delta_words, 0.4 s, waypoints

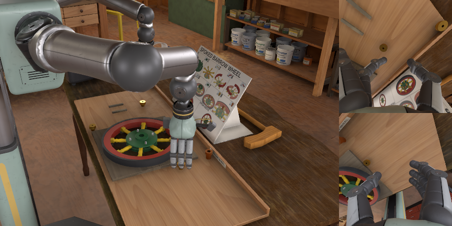R 37 660 892, 0 100 0, -10 0 -99, 64, tips 0 -42 145, 23 40 146, 0 40 146, -23 40 147. L -107 706 1536, -1 100 0, 54 1 84, 46, tips 0 36 145, 23 -103 129, 0 -27 147, -23 -103 129. Base. Camera 1587, 0 49 87, 100 0 0

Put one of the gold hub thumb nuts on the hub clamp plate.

R right 0 close 1t500499500i500500500m500500500r500500500 L right 2 down 5 away 105 tipaway 1 ccw 32 close 7t500493500i500501500m500501500r500500499 B500500500
